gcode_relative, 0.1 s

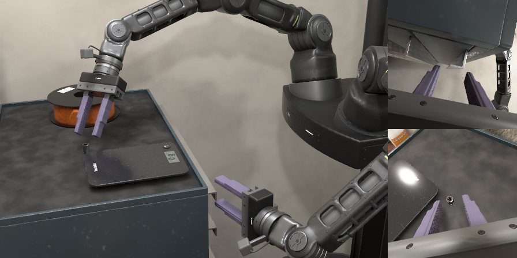R 766 39 157, 40 50 -77, 78 -63 0, 41. L 494 263 62, 35 -94 0, 1 0 100, 50. Camera 815 1257 665, -23 -89 -39, -97 26 -2

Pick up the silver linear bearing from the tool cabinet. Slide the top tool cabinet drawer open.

T1 G91 G1 X3.5 Y5.6 Z-7.8 A-0.1 B0.2 C1.0 S32.4
T2 G91 G1 X9.6 Y-5.3 Z0.5
